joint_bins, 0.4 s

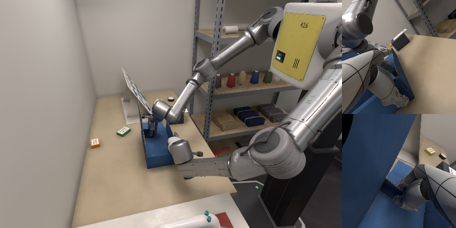R joints 50 18 -76 58 31 -84 146, 703 -169 35, 15 12 -98, 15 -98 -9, 0, tips 18 45 133, 25 60 137, 7 58 134, -11 49 130. L joints 44 32 -82 62 -36 30 73, 576 19 44, 7 -28 -96, -7 95 -29, 96, tips 12 -12 135, 29 -156 103, 7 -91 141, -12 -74 135. Torso joints 914. Base. Camera 643 725 700, -6 -86 -51, -100 7 0

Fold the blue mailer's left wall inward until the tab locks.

128 128 128 128 128 128 128 0 128 128 128 128 128 128 128 128 128 128 128 128 132 126 125 123 127 138 123 232 128 128 128 128 128 128 128 128 128 128 128 128 128 128 128 128
